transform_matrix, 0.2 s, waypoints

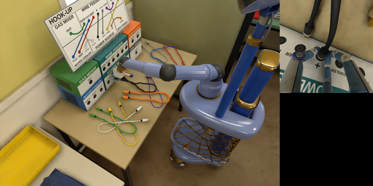R 693 191 867, 48 -7 -87, 14 99 0, 12, tips 0 -26 149, 6 6 146, -3 6 145. Base. Camera -33 956 1911, 36 -53 -76, -85 -52 -4
matrix: -0.865 0.138 0.482 0.693 0.118 0.990 -0.071 0.191 -0.487 -0.005 -0.873 0.867; gripper: 0.012; thumb: 0.000 -0.026 0.149; index: 0.006 0.006 0.146; middle: -0.003 0.006 0.145
base: 0.000 0.000 0.000

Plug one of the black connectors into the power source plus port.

matrix: -0.875 0.166 0.455 0.705 0.144 0.986 -0.083 0.191 -0.462 -0.007 -0.887 0.869; gripper: 0.037; thumb: 0.001 0.014 0.127; index: -0.030 -0.016 0.109; middle: 0.027 -0.016 0.111
